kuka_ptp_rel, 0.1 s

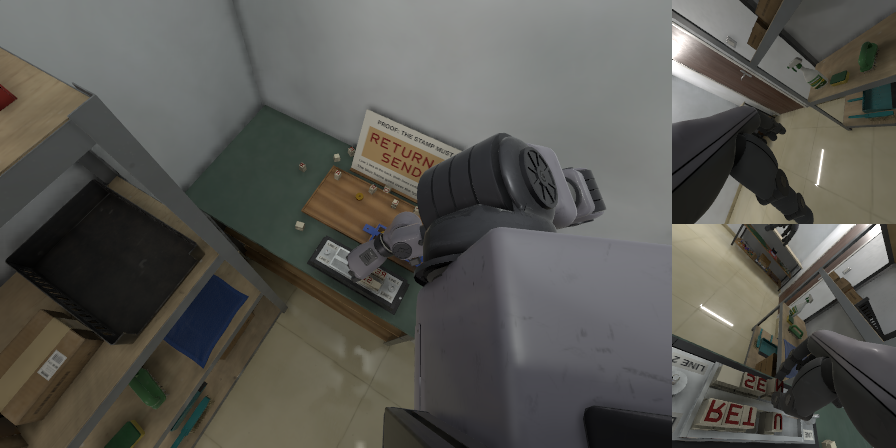R joints -55 24 115 58 -22 -73, 133 -303 872, 22 -9 -97, 68 73 9, 6, tips 14 31 124, 22 59 125, 5 45 63, -12 42 56, -28 40 51. L joints -34 4 123 146 57 -149, 277 281 932, -1 34 -94, -92 -37 -12, 96, tips 15 12 123, 26 -105 124, 5 -106 125, -16 -106 122, -40 -102 103. Torso joints 661. Base. Head -83 66. Camera 167 -59 1751, 5 -40 -91, -99 -12 0

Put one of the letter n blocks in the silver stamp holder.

R: PTP_REL {A1 0.36, A2 -0.28, A3 -0.67, A4 0.85, A5 -0.05, A6 -1.12}
R: GRIP(0.0)
L: PTP_REL {A1 -0.02, A2 0.06, A3 0.02, A4 0.02, A5 0.02, A6 0.03}
